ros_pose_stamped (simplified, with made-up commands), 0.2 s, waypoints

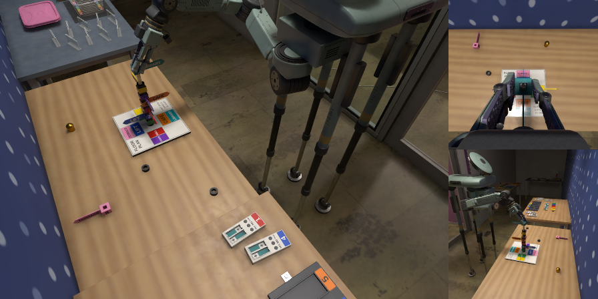R 660 -335 310, 57 0 -82, -1 -100 0, 31. Base. Camera 881 638 944, -34 -56 -76, -86 52 0
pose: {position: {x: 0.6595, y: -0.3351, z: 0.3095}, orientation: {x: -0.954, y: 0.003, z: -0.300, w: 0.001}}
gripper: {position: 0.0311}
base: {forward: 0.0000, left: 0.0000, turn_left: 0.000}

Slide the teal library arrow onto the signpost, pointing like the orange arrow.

pose: {position: {x: 0.6596, y: -0.3350, z: 0.2797}, orientation: {x: -0.954, y: 0.003, z: -0.300, w: 0.001}}
gripper: {position: 0.0228}
base: {forward: 0.0002, left: -0.0002, turn_left: 0.000}
